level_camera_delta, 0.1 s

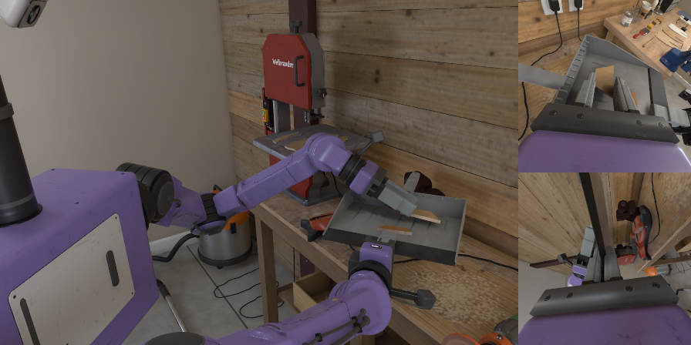R 216 443 720, 46 2 89, -2 100 -1, 8. L 284 416 816, 78 49 -38, -38 -10 -92, 34. Camera 714, -3 37 93, 100 7 0

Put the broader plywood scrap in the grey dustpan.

R499499500501500499493 L500516500500501500514
